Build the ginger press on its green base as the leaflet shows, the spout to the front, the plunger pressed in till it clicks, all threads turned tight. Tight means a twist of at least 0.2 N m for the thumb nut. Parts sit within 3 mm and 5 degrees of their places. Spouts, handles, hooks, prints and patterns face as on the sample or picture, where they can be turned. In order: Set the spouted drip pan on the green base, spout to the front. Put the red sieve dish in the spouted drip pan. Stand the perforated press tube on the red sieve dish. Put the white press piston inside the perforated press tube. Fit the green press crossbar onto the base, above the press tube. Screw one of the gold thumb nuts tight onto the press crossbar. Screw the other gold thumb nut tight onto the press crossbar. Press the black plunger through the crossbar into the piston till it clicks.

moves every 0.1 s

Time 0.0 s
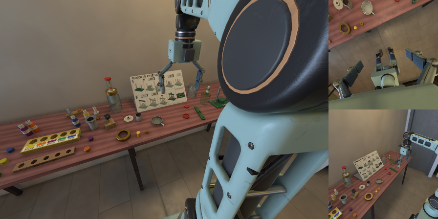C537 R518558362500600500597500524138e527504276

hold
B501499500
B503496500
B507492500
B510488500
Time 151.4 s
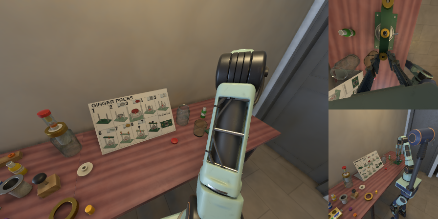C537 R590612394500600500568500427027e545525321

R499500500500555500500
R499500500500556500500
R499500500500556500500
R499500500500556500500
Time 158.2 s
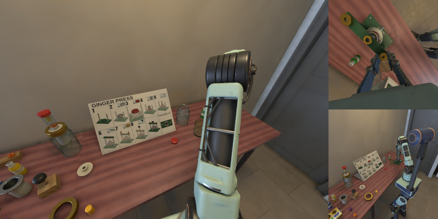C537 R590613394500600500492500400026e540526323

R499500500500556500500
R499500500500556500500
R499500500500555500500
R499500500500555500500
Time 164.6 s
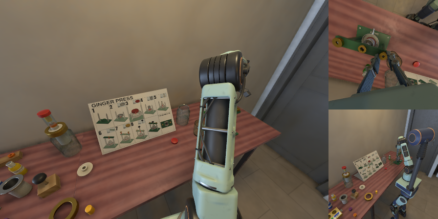C537 R590613394500600500445500417026e538527325

R501500499500507500500
R501500499500514500500
R500500499500512500500
hold
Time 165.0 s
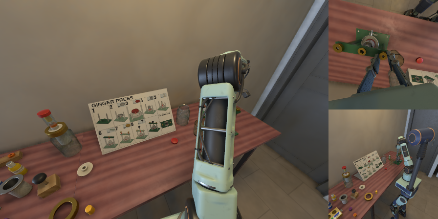C537 R590613394500600500434500424026e537527325

hold
R500500499500502500511
hold
hold
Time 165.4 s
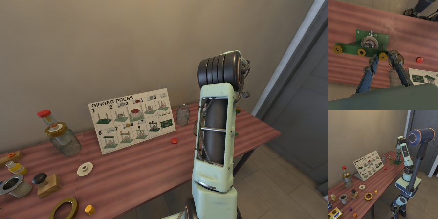C537 R590613394500600500433500425037e537527325

hold
hold
hold
R501493500
R500485500
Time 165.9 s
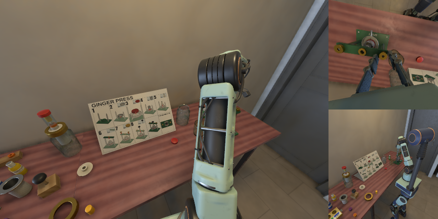C537 R590611394500600500433500426037e537527325

R495477500500499500500
R486475500500498500500
R473481500499496500500
R461490500499494499526
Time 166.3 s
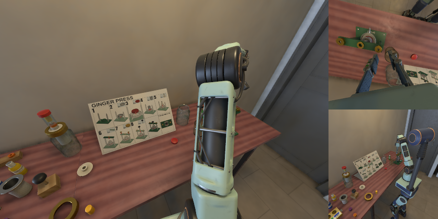C537 R582602394500600500436500423037e534524322

R451495500499490499500
R447496499500487500500
R448497499500484500500
R449497498499482500500
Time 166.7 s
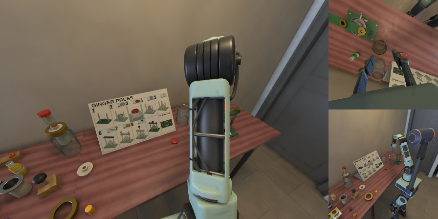C537 R562601394501600500451501413063e525518315

R450498498499481500500
R451499496499482500500
R451500494500482499500
R450501493500481500500
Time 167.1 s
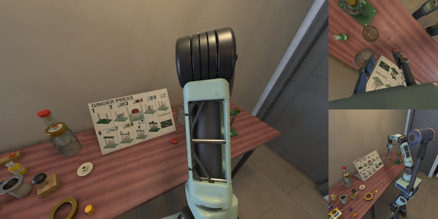C537 R541600392503600500477501403063e519515308

R451501492499482500500
R452502491499482500500
R452503490500482500500
R451503489500481500500
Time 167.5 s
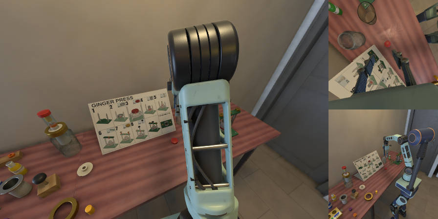C537 R517601387503600501508500400063e515512302

R452504489500482499500
R452505489500482499500
R452504488500482500500
R453505487500482500500
